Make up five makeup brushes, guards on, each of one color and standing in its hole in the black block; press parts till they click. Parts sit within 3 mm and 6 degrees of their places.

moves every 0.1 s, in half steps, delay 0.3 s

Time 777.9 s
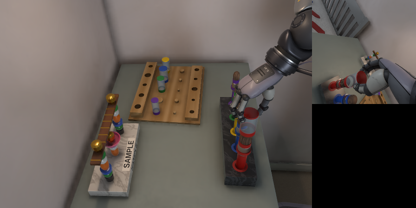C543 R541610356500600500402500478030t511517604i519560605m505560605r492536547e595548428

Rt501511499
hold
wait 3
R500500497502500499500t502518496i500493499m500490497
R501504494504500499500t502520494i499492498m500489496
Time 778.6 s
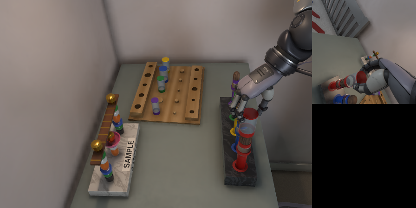C543 R541610356499600500402500478030t512517605i519560605m505560605r492536547e595548428

R501516494t502521494i499491498m500488496
R502528496t502519495
R500538497i499492498
R500542500t502518495
R500540500i499492499m500489497
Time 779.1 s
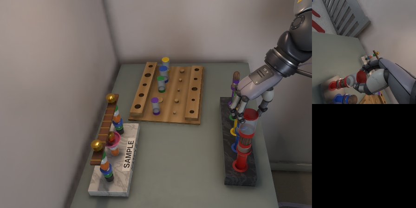C543 R541611356500600502402500478029t512518604i520559605m505560605r492536547e594548427

R502538499t502521494i499491498m500488496
R503534498t503531488i498486496m499483493r500500501
R500532497t503533487i498484495m499481492e484514499
R500532497t503533487
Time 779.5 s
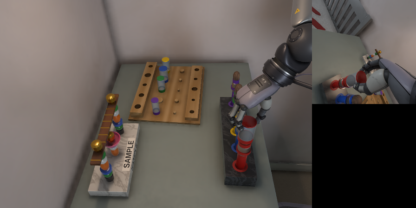C543 R541617356500600502402500478029t512518604i520559605m505560605r492536547e592549426

R499532498t503533487i498483495
R500530500r500500499
R500528500500500497500
R501526502502500496500
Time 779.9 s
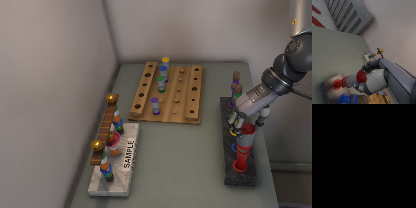C543 R541622355500600502402500478028t513519604i520559605m504559605r492536547e589550426

R501530502
R500530503t504534486m500483494
R500528503502500496500
hold
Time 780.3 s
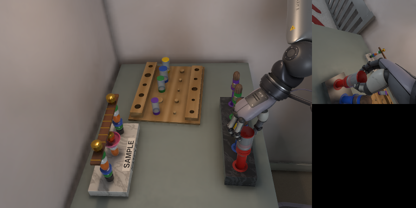C543 R541625356500600502402500478028t512519604i520559605m504559605r492536547e588551425

hold
R500518500500500497500
R502510499t503526492i499488497m500487496
R502504499500500500500t501509498i500496499m500495499
R502500499t500499500i500501500m500501500
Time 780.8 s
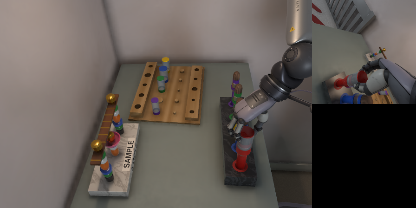C543 R541626356500600502403500478028t512519604i520558605m504559604r492536547e587552425

Rt500498500i500502500m500502500
Rt500498500i500504500m500503500
Rt500497500i500504500m500504500
Rt500492499i500509500m501509500r500499504
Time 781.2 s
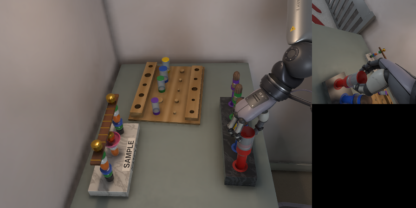C543 R541626356500600502403500478031t512516604i520559605m504560605r492536547e588551425

Rt500494500i500506500m501507500r500497505
R500496497t500497500m501504500r500498506
R499484498r500499505
R497470500t500505500i500496500m500496500r500500504
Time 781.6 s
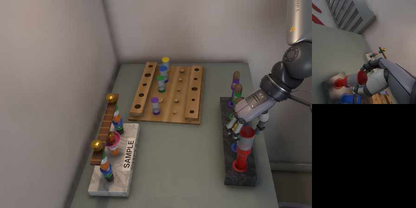C543 R541626356500600502403500478043t512511604i520567605m504567605r492535549e588551425

R488456511498504501500
R476450528498506501500t500501500i500499500m500499500
R453462554498512501500t501509499i499496500m500497500e522512536
R433478577500516500500t500502500i500499500m500498500e514524542
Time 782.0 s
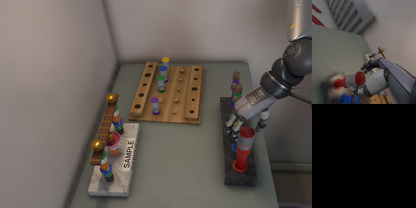C543 R541623356500600502402501478043t512511604i520566605m505567605r492534555e589551425

R419502595500518500500t501512498i499494499m500494499r500500499
R410518604500520500500t500498501i500501501m500500501r500500501
R408530605500520500500i500501501r500500501
R407534606500522500500
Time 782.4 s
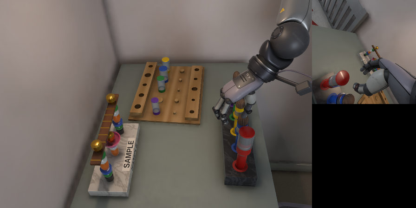C543 R533618365500600501401500484034t513517604i520563605m505564605r492534555e592551430

R410538607500522500500t500497500e484540519
R410540607500522500500e481542514
R410540607501522502500e476544511
R410542607501520502500
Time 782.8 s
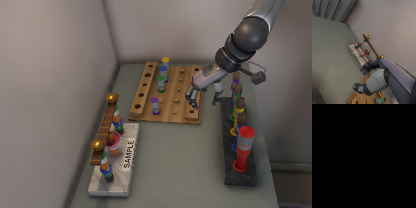C543 R518622382501600501400501496036t513516605i520564606m505564606r492534556e592557435

R410544604501520502500
R412550603501520502500
R415554597501520502500
R422560590501520502500
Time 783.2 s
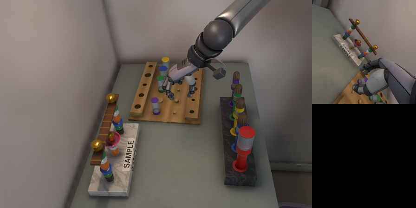C543 R504629399501600500400501507037t513515604i520564606m505564606r492534556e588564437

R434562576500516503500
R448562558500512503500
R467554537e473548490
R483542520500504500500
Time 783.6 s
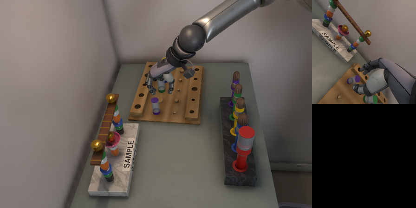C543 R491637414501600500401501517037t513514604i520564606m505564606r492534556e582571435

R493526508
hold
hold
hold
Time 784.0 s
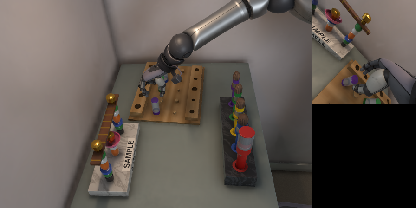C543 R484647422501600500403501523037t513514604i520564606m505564606r492534556e577579433

hold
hold
hold
R502496496
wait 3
R502508496501502502500
R502518496
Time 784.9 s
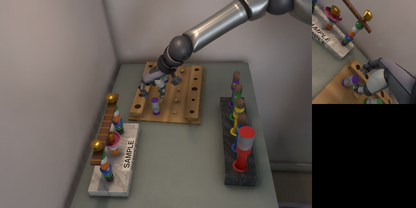C543 R484648422501600500403501523037t513514604i520564606m505564606r492534556e576580433

R502528496
R500532497t500504500i500495500m500495500
R500526497t500510500i500494500m500494500
R502518499t500505500i500493499
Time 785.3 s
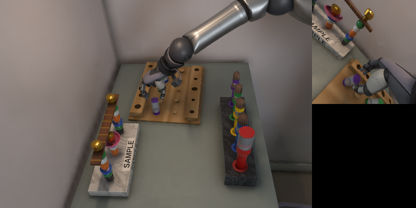C543 R484650422500600500403500524037t513514604i520564606m505564606r492534556e576580432

Rt500504500i500494500m500494500
Rt500504500i500496500
Rt500504499m500498499r500500499
Rt501508498i500497499m500498498r500500497
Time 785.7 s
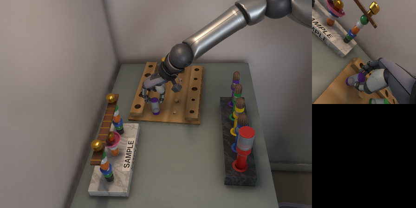C543 R484654422500600500403500524024t513521604i520557605m505558606r492534556e575582432

Rt501511497i499496498m500496497
R500496497m500495498
R503484498t500507499r500500498
R505466496i500496499m500496499r500500498
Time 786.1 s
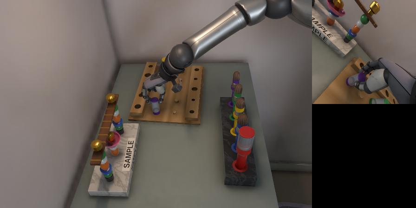C543 R484654422500600500403500524020t513523604i520555606m505557605r492534554e575582432

R515440497r500500498
R526418495r500500498e532458523
R547400493e551446535
R566390491500498500500r500500498
